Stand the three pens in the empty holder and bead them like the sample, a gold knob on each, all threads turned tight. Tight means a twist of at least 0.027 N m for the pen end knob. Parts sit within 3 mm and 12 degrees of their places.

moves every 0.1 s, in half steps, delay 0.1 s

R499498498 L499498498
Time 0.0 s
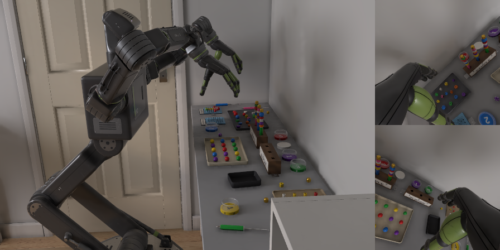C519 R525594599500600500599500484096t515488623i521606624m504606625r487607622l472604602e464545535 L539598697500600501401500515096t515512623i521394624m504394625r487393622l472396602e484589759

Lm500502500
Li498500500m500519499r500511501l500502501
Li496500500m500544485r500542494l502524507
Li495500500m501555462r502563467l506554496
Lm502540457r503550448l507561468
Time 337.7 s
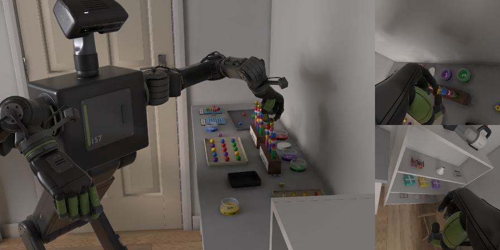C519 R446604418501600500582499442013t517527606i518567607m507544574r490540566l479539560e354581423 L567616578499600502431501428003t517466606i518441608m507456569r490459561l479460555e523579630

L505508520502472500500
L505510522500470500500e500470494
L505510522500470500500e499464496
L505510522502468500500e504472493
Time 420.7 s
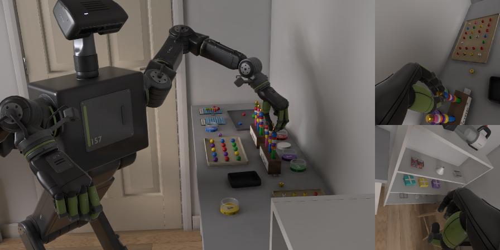C519 R446604418501600500582499442013t517527606i518567607m507544574r490540566l479539560e354582422 L570624584500600501427500568005t517463624i523444625m506443626r490459557l479460553e493556642

L500500498500586500500l500499499
L499500498500594500500t498486495m500508496r500498499
L499500498502596500500t498484494i499506498m500509496l500499499
L500500498502594500500t498483494
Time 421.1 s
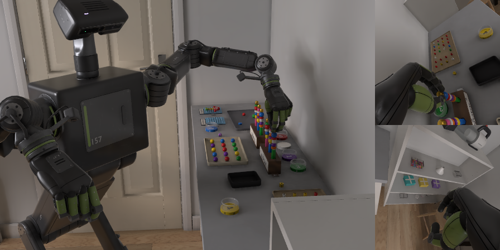C519 R446604418501600500582499442013t517527606i518567607m507544574r490540566l479539560e354582422 L570624584500600500483500599005t516464624i523444625m506444626r490458556l478459551e503570642

L500500498502582500500m500509496
L499500498502566500500t497484494i499507497
L498500500502538500500
hold
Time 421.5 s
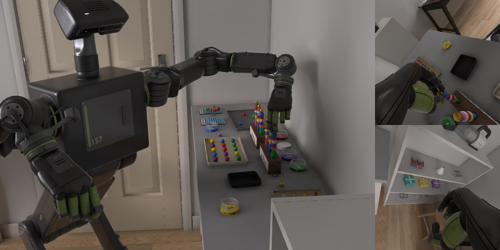C519 R446604418501600500582499442013t517527606i518567607m507544574r490540566l479539560e354582422 L570624584500600500543500590005t517463624i524444625m506444625r490457556l478458551e517576634

hold
hold
Lt494484494
hold
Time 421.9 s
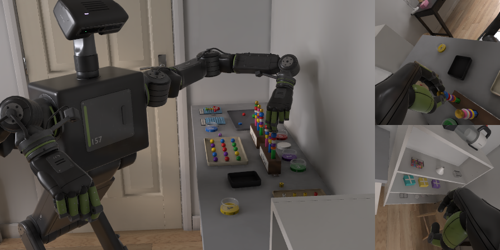C519 R446604418501600500582499442013t517527606i518567607m507544574r490540566l479539560e354582422 L570624584500600501548499588004t518463624i524444624m506445625r490457556l478458551e518576633

Lt497492497i499503499m500504498
Lt501500500i500500501m500501500
Lt500502500i500498500m500498500
Lt499504500i500496500m500495500
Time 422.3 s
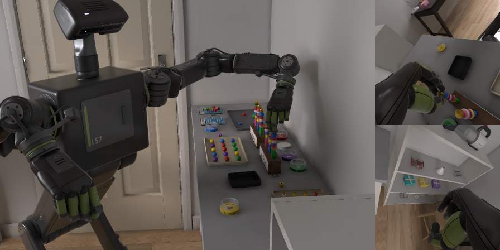C519 R446604418501600500582499442013t517527606i518567607m507544574r490540566l479539560e354582422 L570624584500600501548499588006t518464624i524443625m506445625r490457556l478458551e518576633

Lt498505500i500494500m500491500r500501502l500501501
Lt497505500i500494500m500492500r500503503l501503503
Lt498503500i500497500m500496500r500502506l500501504
Li499499500r500501504l501502504
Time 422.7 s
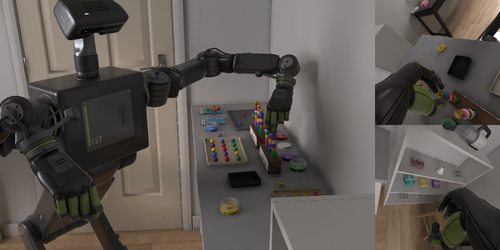C519 R446604418501600500582499442013t517527606i518567607m507544574r490540566l479539560e354582422 L570624584500600501548499588018t517469624i524438625m506436625r490459558l478459552e518576633

Lt499500500m500501500r500500503l501501505
Lr500500502
L498496500500488500500r500500502
L498496500500466500500r500500502l500500502
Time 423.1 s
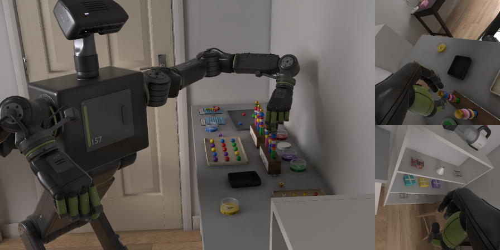C519 R446604418501600500582499442013t517527606i518567607m507544574r490540566l479539560e354582422 L570624584500600501548499588020t515471624i523437625m506436625r490460563l479461558e518576633

L498498500500442500500r500500502
L498498500500426498500r500500502
L498496500499418498500
L498496500499416498500e433472526
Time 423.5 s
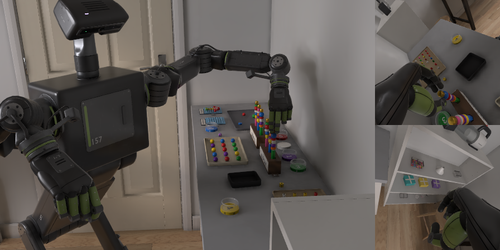C519 R446604418501600500582499442013t517527606i518567607m507544574r490540566l479539560e354582422 L570624584500600502510499600020t515471624i523437625m506436625r490460565l479461560e509572639

L499498498500422500500t500495500i500504500m500505500
L499498498498432500500
L500496498499454498500t500495500i500504500m500505500
Lt500495500i500504500m500505500
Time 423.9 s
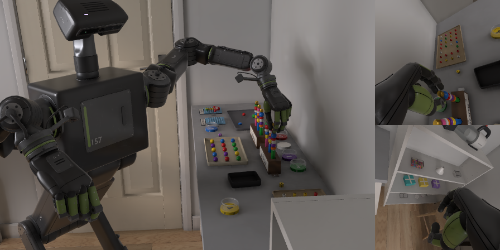C519 R446604418501600500582499442013t517527606i518567607m507544574r490540566l479539560e354582422 L569624584500600501453499588013t515467624i523439625m506440625r490460566l479461560e497565643

L500500498500496500500t500495500i500504500m500505500
Lt500500499i500505500m500501500
L500500498500510500500t500493497i500502499m500502498l500500499
L500500500500528500500t501486495i499504498m500505497r500500497l500500498
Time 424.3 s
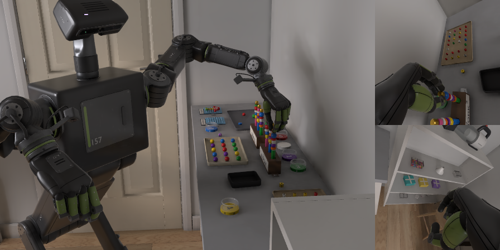C519 R446604418501600500582499442013t517527606i518567607m507544574r490540566l479539560e354582422 L570624583500600501445500584008t515465625i524443626m506443626r490460566l479461560e495563643

L500500500500544502500t502481493i498506497m500507496l501500497
L500500498501556502500t502483494r500500497
L500500498502564500500t501485495i498509497m500508497r500500497l501499497
L500500498500566500500
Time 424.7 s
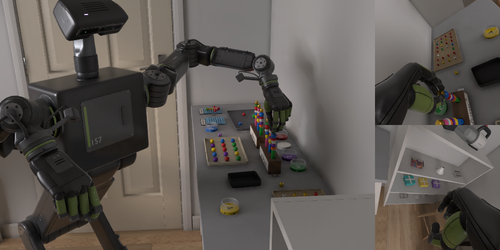C519 R446604418501600500582499442013t517527606i518567607m507544574r490540566l479539560e354582422 L570624584500600501473499596005t517462624i524441625m506444625r491460563l479461557e501569642

L499500498500566500500t498486495i498510496m500506497r499500497l500500498
L499500498500566500500r499500497l500500498
L499500498502562500500
L499498498502552500500t494485494m500502499r500499498l500499498
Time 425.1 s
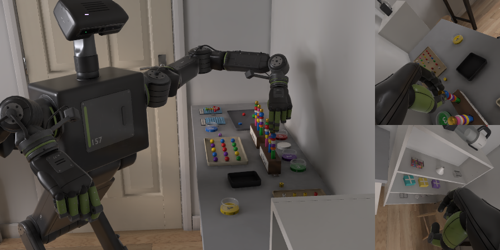C519 R446604418501600500582499442013t517527606i518567607m507544574r490540566l479539560e354582422 L570624584500600500523500597004t520462624i523441625m506447624r490460559l479461554e511574637

L498498500501534502500
L496498499500516500500
L496498499500504500500t492486495i498511496r500499499l500499499
hold
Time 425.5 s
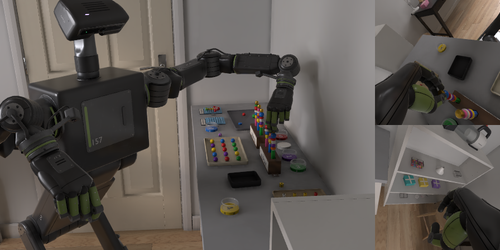C519 R446604418501600500582499442013t517527606i518567607m507544574r490540566l479539560e354582422 L570624584500600500548500587003t520462624i523441625m506448623r490459558l479460552e518576633

hold
Lt496493497i500506498m500500501
Lt501500500i501500500m501500500l500501500
Lt501502500i500498500m500498500
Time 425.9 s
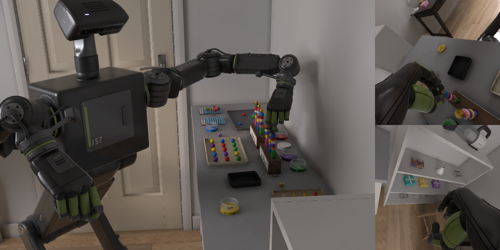C519 R446604418501600500582499442013t517527606i518567607m507544574r490540566l479539560e354582422 L570624584500600500549500587004t519462624i523440625m506448623r490458557l478459552e518576633

hold
hold
hold
Lt498506500i500495500m500489501r500501502l501500502
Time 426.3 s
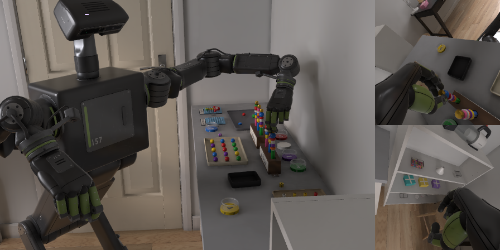C519 R446604418501600500582499442013t517527606i518567607m507544574r490540566l479539560e354582422 L570624584500600500549500587008t520465624i524438626m506447623r490458557l478460552e518576633

Lt496508500m500486502r500501504l501501505
Lt496506500i500497500
Lm500497501r500500506
Li500501500l500500502
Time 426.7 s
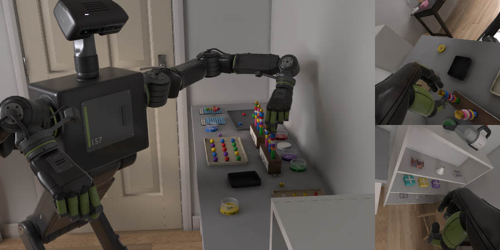C519 R446604418501600500582499442013t517527606i518567607m507544574r490540566l479539560e354582422 L570624584500600501548500587023t517472624i524434626m506434625r490460560l479461556e518576633

Lt499500500r500500504l500500502
hold
Ll500500502
hold
L498498500t500498500i500502500m500501500
L494498500t500494499i500504499m500503499r500500498l501500499
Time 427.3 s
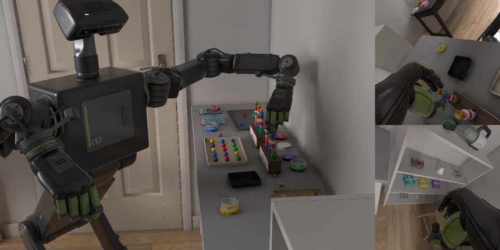C519 R446604418501600500582499442013t517527606i518567607m507544574r490540566l479539560e354582422 L570624584500600500548500588023t515472624i524435626m506434625r490460566l478461559e518576633

L492498500t500496500i500506500m500505500r500500501l501500500
Lt500497500r500500501
L498498500t500498500i500504500m500504500
Lt500497500i500505500m500505500
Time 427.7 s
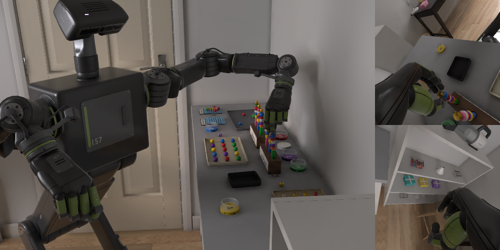C519 R446604418501600500582499442013t517527606i518567607m507544574r490540566l479539560e354582422 L569624584500600500548500588013t515467624i524440626m506439625r490460566l479461559e517576634

Li500505500m500505500
Lt499499501i500505500m500505500
Lt499500500m500501500
Lt500495498i499502499m500501499r500500499
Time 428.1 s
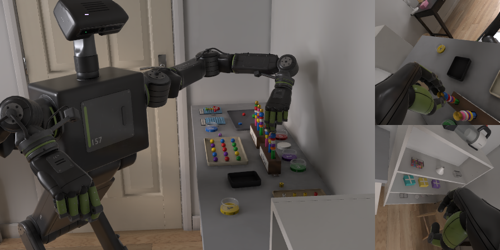C519 R446604418501600500582499442013t517527606i518567607m507544574r490540566l479539560e354582422 L569624584500600500548500588008t515467625i524445626m506443626r490460566l479461559e517576634

Lt501489497i499502499m500503498r500500497l500500497
Lt501490497
Lt501494499r500500497
Li500504499r500500497l501500498
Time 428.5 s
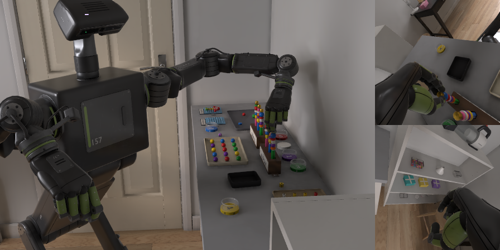C519 R446604418501600500582499442013t517527606i518567607m507544574r490540566l479539560e354582422 L569624584500600500548500588006t515465624i524445626m506443625r490460564l479461557e517576634

L500498498l501499498
L502498499i499503499r500500497l500499498
L504498499
L507498498
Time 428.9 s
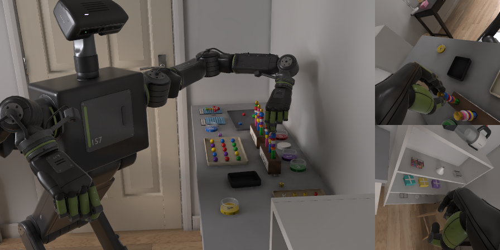C519 R446604418501600500582499442013t517527606i518567607m507544574r490540566l479539560e354582422 L569624584500600500548500587007t516466624i524446626m506443625r490460561l479460555e517576634

Lt500494498r499499499l500499499
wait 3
L499498498
hold
Lt500495499i500502499m500502499r500499500
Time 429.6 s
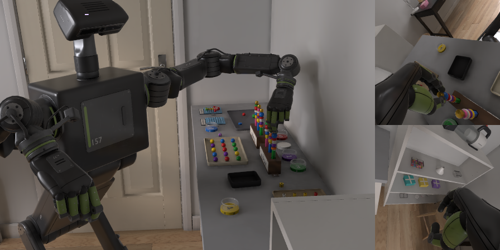C519 R446604418501600500582499442013t517527606i518567607m507544574r490540566l479539560e354582422 L570624583500600501548500588007t516466624i523446626m506443625r490459559l478459553e518577633

Lt500498500i500501500m500501500r500499500
Lt500501500i500499500m500499500r500501500
Lt500503500i500497500m500497500r500501500
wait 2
Lt500504500i500492500m500495500r500500502l500501502
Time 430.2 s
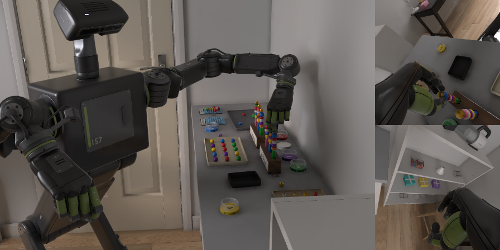C519 R446604418501600500582499442013t517527606i518567607m507544574r490540566l479539560e354582422 L570624583500600500548500588013t515468625i524443626m506440626r490459559l478459553e518577633

Lt500503500i500492500m500495500l500501504
Ll500500503
Lm500498500r500500502l500500502
Lr500500502l500500502
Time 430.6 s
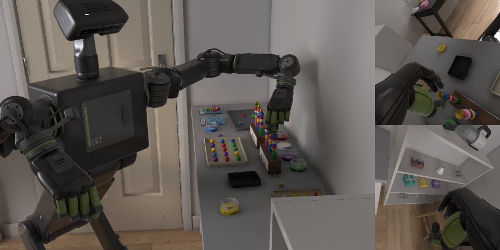C519 R446604418501600500582499442013t517527606i518567607m507544574r490540566l479539560e354582422 L570624583500600500548500588022t515471624i524435626m506435626r490459562l478460557e518577633

Lr500500502
Lr500500502
Lr500500502l501501501
Lr500500502
L498496500r500500502
L498482500
L499466498
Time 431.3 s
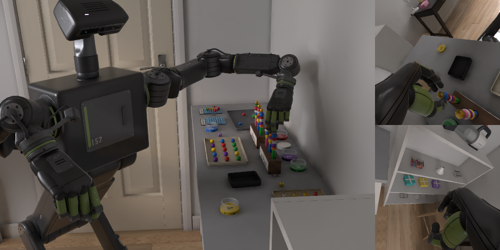C519 R446604418501600500582499442013t517527606i518567607m507544574r490540566l479539560e354582422 L570623583500600501548500588023t515472624i524435626m506435626r490460565l479461559e518576633

L499452498500498500500
L499444498500496500500i500501500
L498458500500490500500
L500478502500484500500
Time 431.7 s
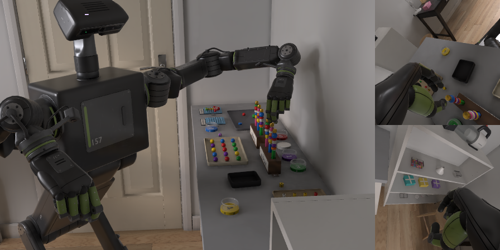C519 R446604418501600500582499442013t517527606i518567607m507544574r490540566l479539560e354582422 L570613583500600500546500589022t515472624i524435626m506435626r490460566l479461559e518576633

L499490504500474500500
L499496506500462500500
L499500506500452500500
L498500508500446500500
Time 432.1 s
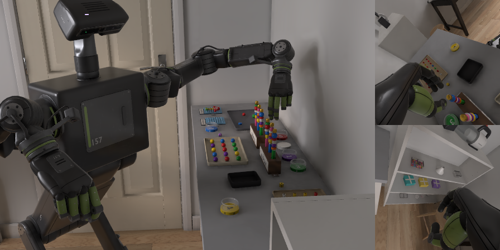C519 R446604418501600500582499442013t517527606i518567607m507544574r490540566l479539560e354582422 L570612584500600501524499597022t515472624i524436626m506435626r490460566l479461559e514575636

L498500508500442498500
L498500508500440498500
L498500508500440500500e449486520
L500500508498442500500
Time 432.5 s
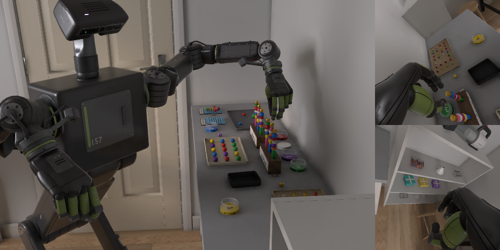C519 R446604418501600500582499442013t517527606i518567607m507544574r490540566l479539560e354582422 L570612586500600501479499598022t515472624i524436626m506435626r490460566l479461559e503570642

L500500506499442498500
L498500508500440500500m500501500
L498498508500440500500
L500500506500442498500
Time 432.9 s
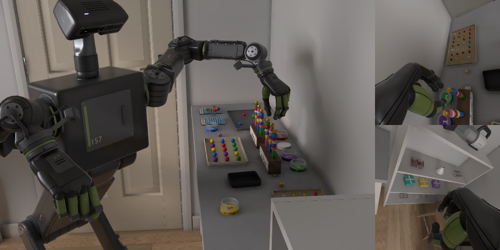C519 R446604418501600500582499442013t517527606i518567607m507544574r490540566l479539560e354582422 L570613588500600501438499579022t515472624i524436626m506435625r490460566l479461559e492565644

L500500506500442498500
L499500506500442500500
L499500506498442500500
L501502504498442500500e497452479
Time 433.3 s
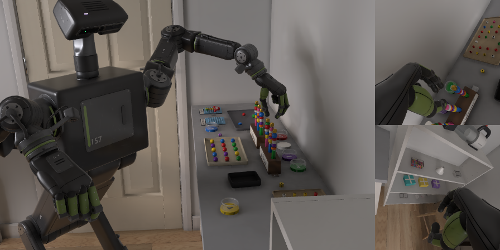C519 R446604418501600500582499442013t517527606i518567607m507544574r490540566l479539560e354582422 L570613590500600501410500544022t515472624i524436626m506436625r490460566l479461559e486554643

L500502506500440502500
L500500506500440500500
L500500506500440500500
L500502506500440500500e528490489
